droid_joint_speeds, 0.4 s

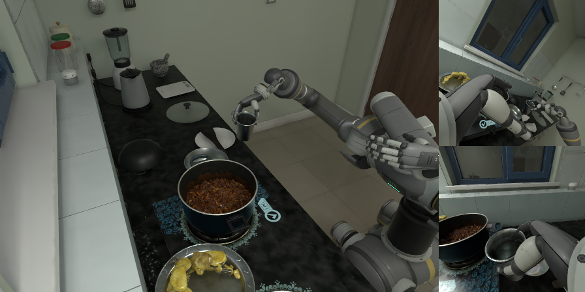R joints 140 97 -67 113 99 -67 59, 611 -403 286, 35 59 -73, 89 -44 7, 58, tips 13 7 105, 17 79 106, 3 77 105, -11 74 102, -23 75 91. L joints 122 43 -15 134 -88 72 -65, 472 50 451, -14 -97 -19, -98 17 -10, 81, tips 13 10 103, 18 -89 104, 3 -89 105, -11 -90 102, -24 -88 86. Torso joints 99. Camera 1073 434 877, -31 -74 -59, -91 41 -3

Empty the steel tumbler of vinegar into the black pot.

[0.04, -0.80, 0.18, -0.49, -0.35, -0.40, -0.02, 0.46, -0.004, -0.005, 0.005, 0.000, 0.004, 0.000, 0.000, 0.000, 0.000, 0.000, 0.000, 0.000, 0.000, 0.000, 0.000, 0.00, 0.00, 0.00, 0.00, 0.00, 0.00, 0.00, 0.00, 0.000, 0.000, 0.000, 0.000, 0.000, 0.000, 0.000, 0.000, 0.000, 0.000, 0.000, 0.000, 0.000, 0.000, 0.000, 0.000]
